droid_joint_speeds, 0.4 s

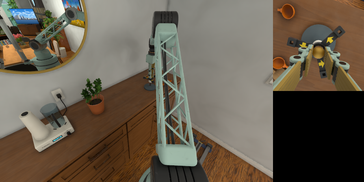R joints 47 56 64 0 60 -56, 703 -726 159, 0 0 -100, -15 99 0, 29. Torso joints 250. Camera 42 149 778, 56 -56 -61, -70 -71 0

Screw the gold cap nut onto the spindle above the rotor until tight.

[0.00, 0.00, 0.00, -0.02, 0.00, 1.57, 1.00, 0.000]
